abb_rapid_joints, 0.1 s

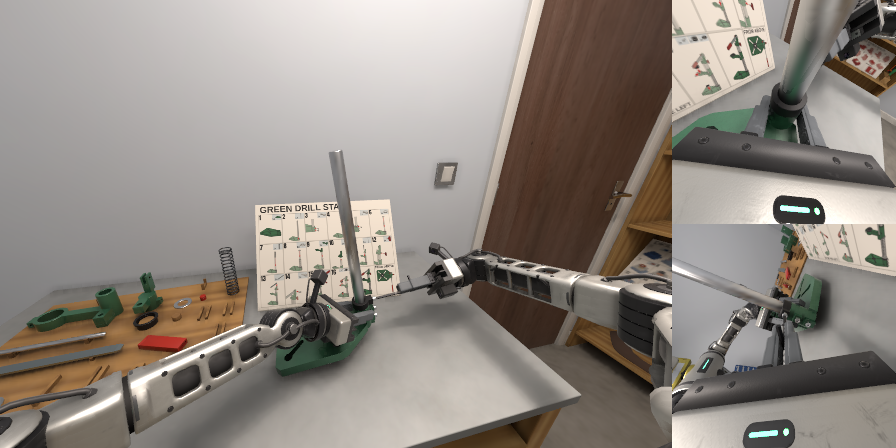R joints 51 76 -67 66 -11 83 -51, 447 -385 118, 27 95 -17, 52 -29 -80, 4. L joints 71 -6 -93 64 -76 13 -28, 471 -286 73, 18 -93 -33, -97 -22 8, 37. Torso joints 355. Base. Head -27 21. Camera 124 -43 448, 83 -42 -35, -45 -89 0
T_ROB_R: MoveAbsJ [51.3,75.9,-66.6,65.9,-10.6,83.2,-51.2], vmax, fine, tool0;
T_ROB_R: g_MoveTo 4.4;
T_ROB_L: MoveAbsJ [71.0,-6.0,-92.7,64.3,-76.0,12.9,-28.0], vmax, fine, tool0;
T_ROB_L: g_MoveTo 36.6;
Set_torso [355.0];
Set_base [0.0,0.0,0.0];
Set_head [-26.9,20.7];

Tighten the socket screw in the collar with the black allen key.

T_ROB_R: MoveAbsJ [53.2,76.5,-69.3,66.4,-9.4,83.2,-71.5], vmax, fine, tool0;
T_ROB_R: g_MoveTo 0.4;
T_ROB_L: MoveAbsJ [70.9,-5.7,-92.1,64.8,-75.8,13.1,-28.5], vmax, fine, tool0;
T_ROB_L: g_MoveTo 0.2;
